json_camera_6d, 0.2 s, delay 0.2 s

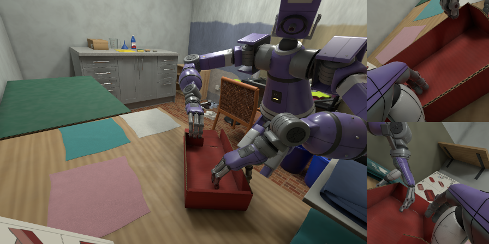R 51 51 643, -5 99 -13, 6 -13 -99, 57, tips 16 10 124, 21 82 125, 4 82 125, -12 82 121. L 149 178 524, -6 88 46, 100 4 5, 84, tips 15 3 124, 21 -97 125, 4 -96 125, -13 -97 122. Base. Camera 406, 8 -88 -46
{"right": {"position": [0.051, 0.051, 0.643], "rotation": [0.997, 0.061, 0.049, 0.057, -0.130, -0.990], "gripper": 0.057, "thumb": [0.016, 0.010, 0.124], "index": [0.021, 0.082, 0.125], "middle": [0.004, 0.082, 0.125], "ring": [-0.012, 0.082, 0.121]}, "left": {"position": [0.149, 0.178, 0.524], "rotation": [-0.023, -0.466, 0.884, 0.998, 0.039, 0.047], "gripper": 0.084, "thumb": [0.015, 0.003, 0.124], "index": [0.021, -0.097, 0.125], "middle": [0.004, -0.096, 0.125], "ring": [-0.013, -0.097, 0.122]}, "base": [0.000, 0.000, 0.000]}

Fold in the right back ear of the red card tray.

{"right": {"position": [0.045, 0.061, 0.622], "rotation": [0.997, 0.062, 0.048, 0.056, -0.131, -0.990], "gripper": 0.055, "thumb": [0.016, 0.013, 0.124], "index": [0.021, 0.082, 0.125], "middle": [0.004, 0.082, 0.125], "ring": [-0.012, 0.082, 0.121]}, "left": {"position": [0.150, 0.184, 0.527], "rotation": [-0.022, -0.471, 0.882, 0.999, 0.020, 0.035], "gripper": 0.088, "thumb": [0.015, 0.002, 0.124], "index": [0.021, -0.098, 0.125], "middle": [0.004, -0.103, 0.125], "ring": [-0.013, -0.097, 0.122]}, "base": [0.000, 0.000, 0.000]}
